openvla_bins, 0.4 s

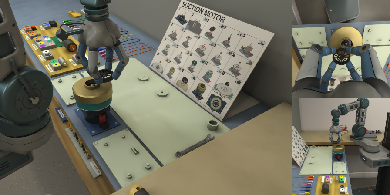R -123 -72 755, 0 81 58, 24 -57 79, 50, tips 0 -34 157, 35 0 157, 0 35 157, -35 0 157. Base. Camera 1349, 1 -81 -58

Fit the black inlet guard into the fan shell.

104 136 131 128 130 128 56 128 128 128 128 128 128 128 128 128 128 128 128 128 128 128
